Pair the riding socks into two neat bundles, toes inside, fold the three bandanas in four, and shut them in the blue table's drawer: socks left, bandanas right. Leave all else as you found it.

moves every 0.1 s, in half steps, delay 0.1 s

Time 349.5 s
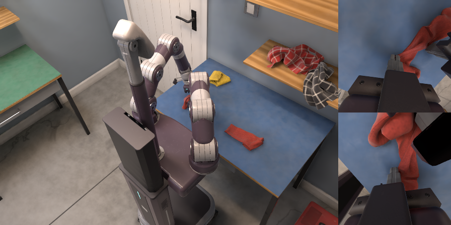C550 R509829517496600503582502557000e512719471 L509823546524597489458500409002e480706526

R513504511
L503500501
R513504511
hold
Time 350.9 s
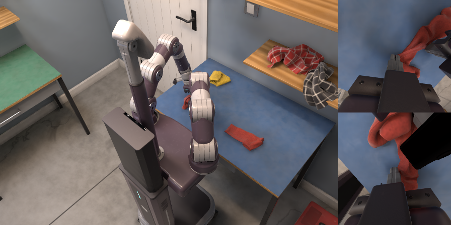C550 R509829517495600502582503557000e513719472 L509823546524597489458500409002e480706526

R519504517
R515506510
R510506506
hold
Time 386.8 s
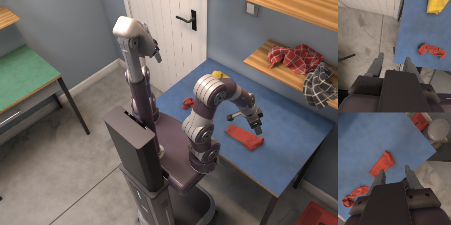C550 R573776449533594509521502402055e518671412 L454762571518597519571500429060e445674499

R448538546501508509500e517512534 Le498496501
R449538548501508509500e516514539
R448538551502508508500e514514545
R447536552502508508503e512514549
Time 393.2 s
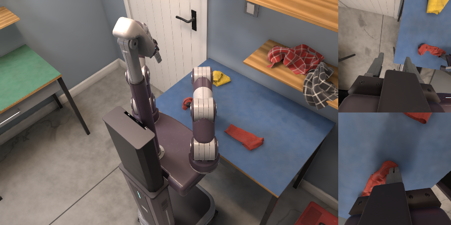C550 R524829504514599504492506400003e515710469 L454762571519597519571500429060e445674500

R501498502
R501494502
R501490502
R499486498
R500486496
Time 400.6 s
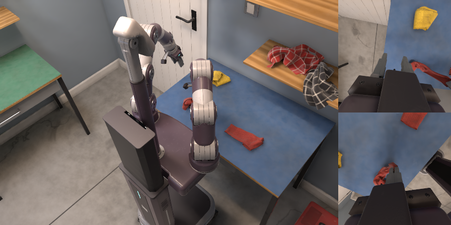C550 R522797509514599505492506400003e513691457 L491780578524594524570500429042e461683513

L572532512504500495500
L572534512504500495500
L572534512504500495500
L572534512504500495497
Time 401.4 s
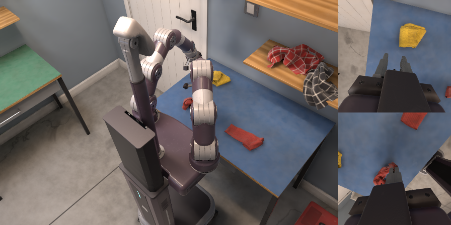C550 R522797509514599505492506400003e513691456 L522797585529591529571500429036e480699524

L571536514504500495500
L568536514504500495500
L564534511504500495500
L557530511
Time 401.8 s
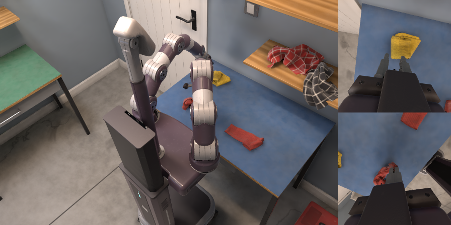C550 R522797509514599505492506400003e513691456 L537806588531590530571500429032e488711528

L544522509503500498500
L528514505503502498503
L514504501
L504498500502500499495
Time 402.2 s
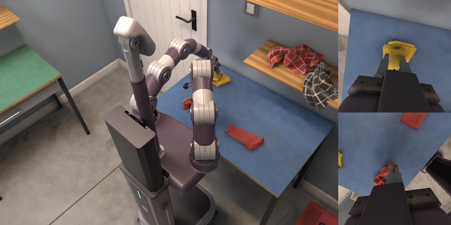C550 R522797509514599505492506400003e513691456 L545811590531590531570500429035e492716529

hold
hold
hold
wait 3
L500494496
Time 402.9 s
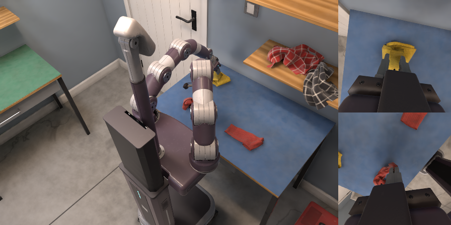C550 R522797509514599505492506400003e513691456 L545811591532589532570500429030e492717529

hold
hold
hold
L501500497
L501504497
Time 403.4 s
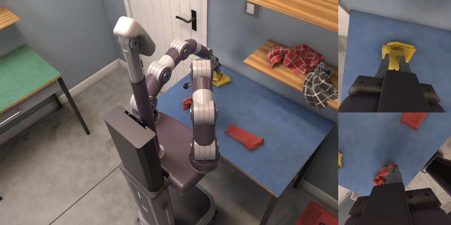C550 R522797509514599505492506400003e513691456 L545811590532589532570500429030e492717529

L499506498502500499500
L498508497
L500510496
L501510497
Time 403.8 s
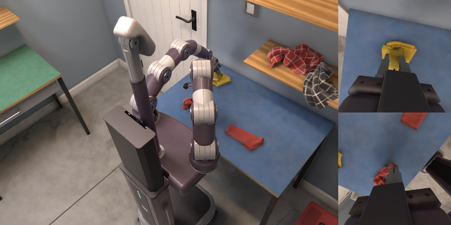C550 R522797509514599505492506400003e513691456 L545813590532589532570500429030e493718529

L499508498
L499508498
L501508497
L500508496
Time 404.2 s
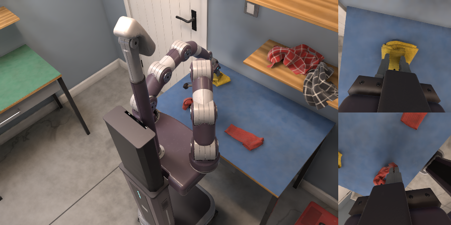C550 R522797509514599505492506400003e513691456 L545816591532589532570500429030e493720530

L500508496
L499508498
L499508498
L501508497
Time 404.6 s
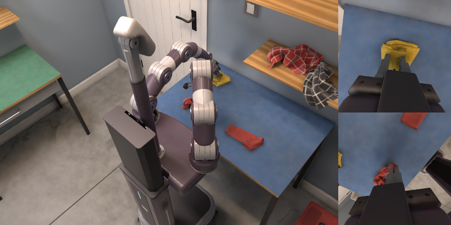C550 R522797509514599505492506400003e513691456 L545818591532589532570500429030e493722530

L501508497
L501508497
L499508498
L499508498
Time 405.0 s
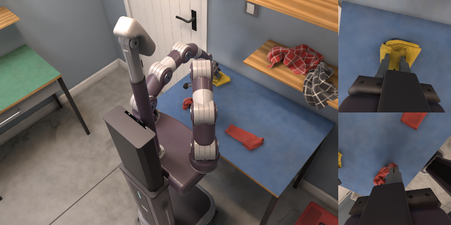C550 R522797509514599505492506400003e513691456 L545820591532589532570500429030e494724531

L501510497
L501510497
L501508497
L498508497
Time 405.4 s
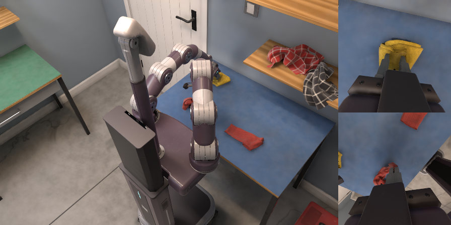C550 R522797509514599505492506400003e513691456 L546823591532589532570500429030e494725531

L498510497
L501510497
R501498497500500500500 L501494497
hold
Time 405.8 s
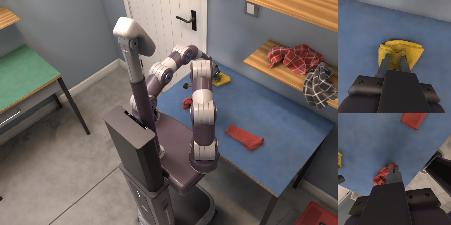C550 R522797509514599505492506400003e513691457 L546823591533589533570500429030e494726531

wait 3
L498500497
hold
L501502497
hold
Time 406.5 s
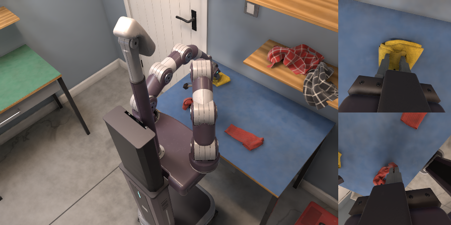C550 R522798509513599505492506400003e513691457 L545823591532589532570500429030e494726531

L501502497
hold
L501502497
hold
L501504497
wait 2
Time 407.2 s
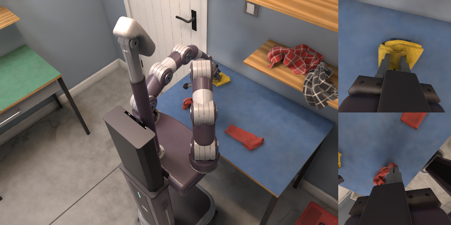C550 R522797509513599505492506400003e513691457 L546823591532589532570500429030e494726531

hold
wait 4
R505500501 L498480497
R510506506 L496458493
R515512510 L491440489
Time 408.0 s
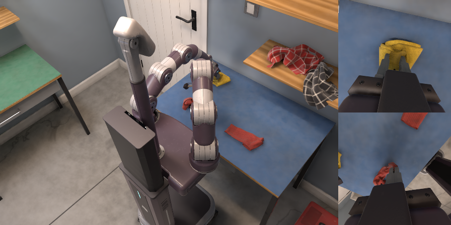C550 R522798510513599505492506400003e514692457 L545821591532589532570500429030e494725531

R516516512 L487432485500504500504
R517518509501502497500 L478436485498516504500
R517518509500504496500 L469446486497526506506
R518518508498506497500 L458454487495532507500
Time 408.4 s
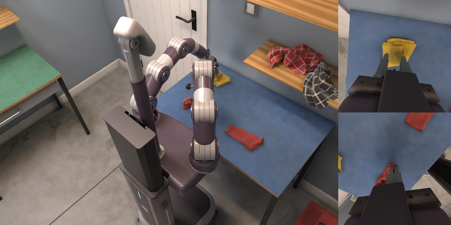C550 R526803513515599504491505401003e515696462 L541807588534590528563501422038e489711528

R517516506499506498500 L449458488495532507504
R516514504501504497500 L442460487495532507500
R516514504501504497500 L439464487495532507504
R517516502499506498500 L438468485495532507500
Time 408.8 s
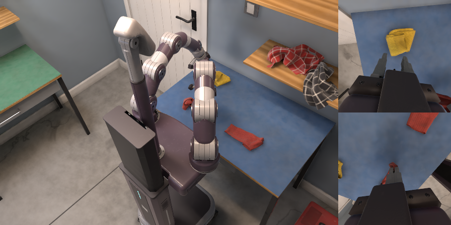C550 R530807515516599502487504401003e517700465 L528799585534592517542501409046e480704528

R517516502498506497500 L439474482496532509504
R518516503500504496500 L446482478496532509500
R515518503501504497500 L453488472495532507503
R515518503499506498500 L460494468498532508500
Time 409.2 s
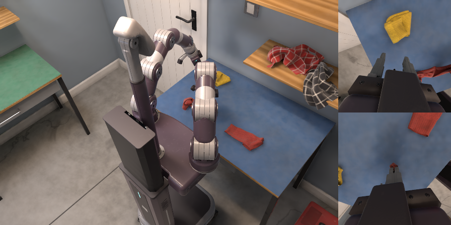C550 R533811516518598501483504402003e519704468 L517795581532595506520500402053e474699527

R515518503 L464498466501532509503
R515520503499504498500 L466500464502532511500
R515520503498504497500 L467498463502530511503
R517520502498504497500 L467500463502530511500
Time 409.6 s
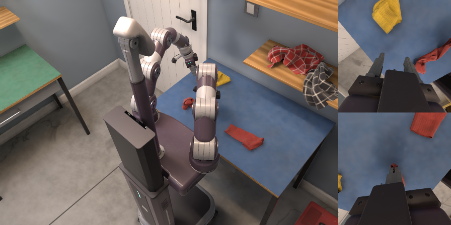C550 R536816517519598498480502402003e520708471 L509795574526597501496502400059e471696525

R516520500499506498500 L466502464501532509503
R515522503499506498500 L466502464501532509500
R514522501499504498500 L466504464502530511500
R514520501501504497500 L468506468502528511500
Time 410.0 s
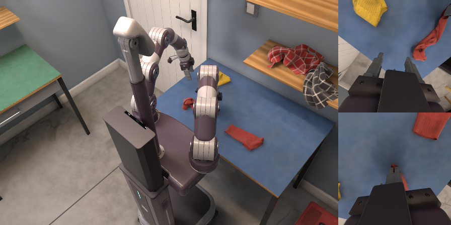C550 R539821517519598496476500403003e522713473 L502796567519598496473502404062e469693522

R514518501501504497500 L472504472501526509503
R511514498499502498500 L480504477499520505500
R507508500 L487504485500512504500
L493500492
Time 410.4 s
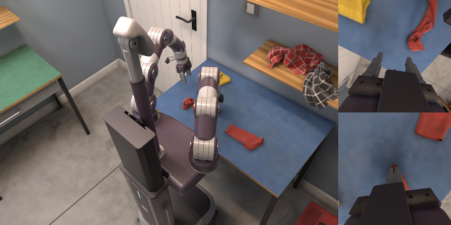C550 R541825518520598495474500403003e523716475 L497798562514599494459500409065e468692521

R503498498501500497500 L500498496501502502500
hold
L501498497
hold
R503498498499492498500 L500498496500502500500
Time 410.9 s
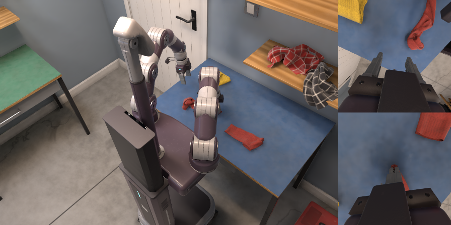C550 R541825518520598495474500403003e523717475 L497798562513599494458500409065e469692520

R504498500501484497500 L500500493500506500500
R504496500501476497500 L502504487500510500500
R504496500501470497500 L505510481500512500505
R504498500501468497500 L508514474500514500500
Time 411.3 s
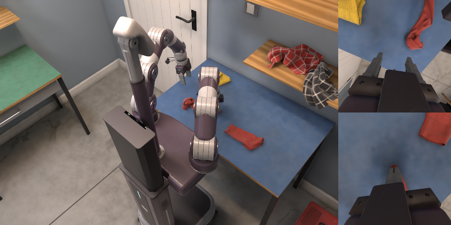C550 R542825518521598497487500401003e523716474 L497799561513599493453500412065e469692520

R506498499501468497500 L508516470500514500497
R506498499501468497500 L509520467500514500500
R507496500501468497500 L511522463500514500500
R507496500500466496500 L513524458500514500500
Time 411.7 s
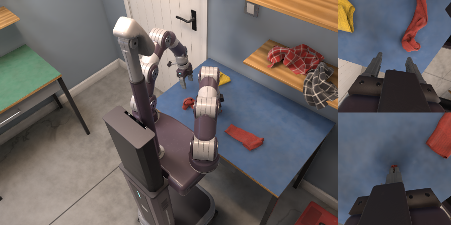C550 R542825518522597503511500401003e523714473 L499803554512599492444500417067e472694519

R506498499500466496500 L514526457500512500500
R507498500501468497500 L514528453500510500500
R506498499501470497500 L516532447500508500500
R508500498501472497500 L521536437
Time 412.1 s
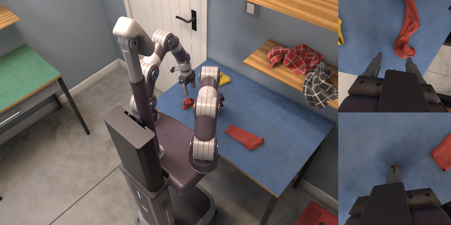C550 R543825519522597508534500406003e524713473 L502810545511599491437500423067e476696517

R509500499501474497500 L524542433
R509498499502482499500 L519548450
R506498499502490499500 L512550472
L506544487
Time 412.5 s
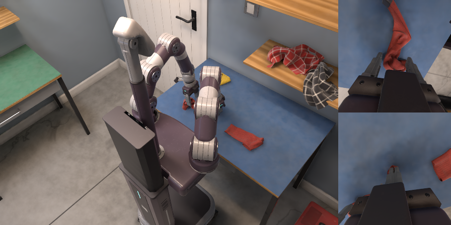C550 R543825519521597512549501413003e525713472 L507820533510599491436500423067e483701516

R504496500499498498500 L503532494
R504496500 L502514496
L501502497
hold
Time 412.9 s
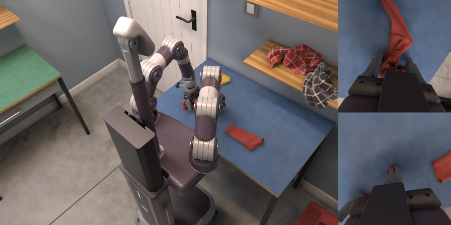C550 R543825519520597511550500413003e525713472 L507826533511599490436499423067e484705517

L502498499
hold
L502502499
L501504497
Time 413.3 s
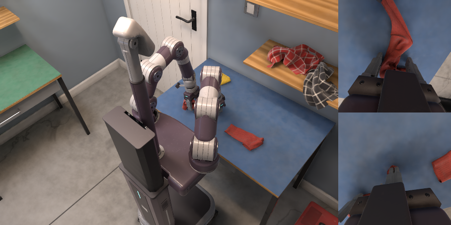C550 R543825519520597512550500413003e525713472 L507826533511599490436500423067e484705517

L501506497
L501506497
L501506497
L501504497
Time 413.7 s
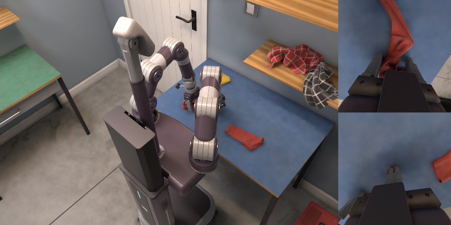C550 R543825519520597512550500413003e525713472 L507828533511599490436500423067e485707518

L502504496
L502506496
L501506497
L501508497
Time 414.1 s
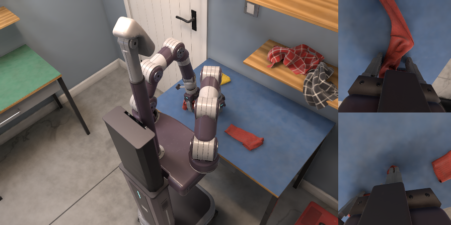C550 R543825519520597512550500413003e525713472 L508829532511599491436500423067e485707518

hold
L501508497500500500488
L501506497
hold
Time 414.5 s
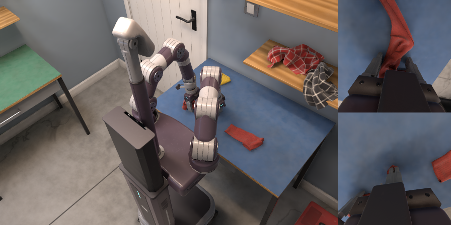C550 R543825519520597512550500413003e525713472 L508829532511599491436500423055e485707518

L501504497
L501504497500500500486
hold
L501504497500500500490
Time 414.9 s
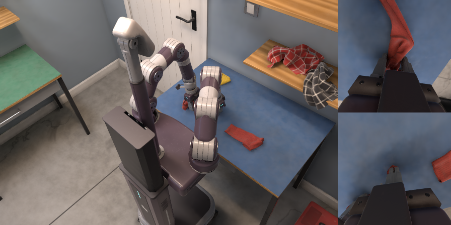C550 R543825519520597512550500413003e525713472 L508829532511599491436500423041e485707518

L501504497499500498490
L502504496499500498494
hold
L503506498500500500490
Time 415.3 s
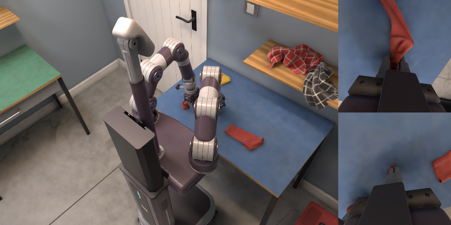C550 R543825519520597512550500413003e525713472 L507829532511599491436500423026e485707518

L503504498500500500490
L504506500500500500495
hold
L503504498499500498494
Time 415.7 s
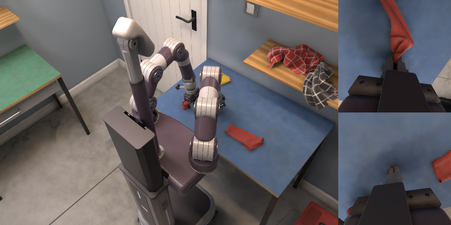C550 R543825519520597512550500413003e525713472 L507829532510599491436500423012e485707518

L503504498499500498494
hold
hold
hold
hold
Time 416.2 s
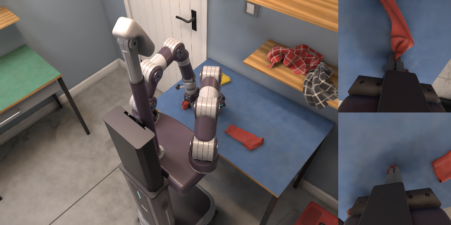C550 R543825519520597512550500413003e525713472 L507829532511599491436500423007e485707518

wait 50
L503504498
R506498503 L504500500
R507496505502500496500 L505496501
R506496506 L509490504
R505496504 L506486503500500500500
R505496504 L506490503500498500500
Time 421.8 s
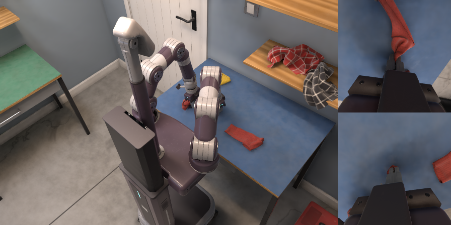C550 R544825520521597512550500413003e525713472 L509828533511599491436500423007e485706518

R506498503 L508494507499494498500
R507498505 L509494508499492498500
R506496506 L509494508499490498500
R506496506 L511496507502490499500
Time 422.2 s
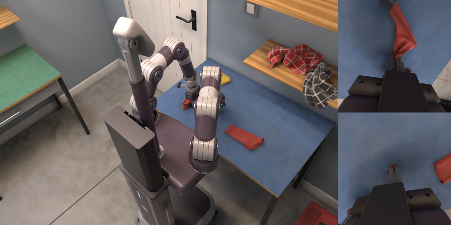C550 R544825521521597512550500413003e525714473 L510827534512599490439499420007e485706518

L509496508502488499500
R507496505 L510496510501486497500
L511496512500484496500
R506498506 L511496512501484497500
